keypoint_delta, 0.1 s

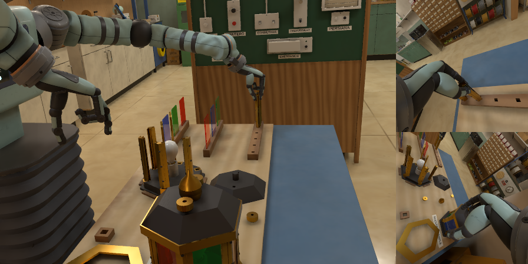R -198 202 570, 0 100 0, 91 0 41, 40, tips 13 3 104, 13 75 105, 5 37 62. L 172 350 1221, 7 97 -21, -94 0 -33, 0, tips 12 -29 104, 14 -45 106, 6 -37 57. Base. Camera 491, -3 35 94, 100 8 0

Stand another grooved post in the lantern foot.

R500500500496500498504500501t500500501i500500500m500500500 L499481500t501490497i501510496m500500497 B500500500
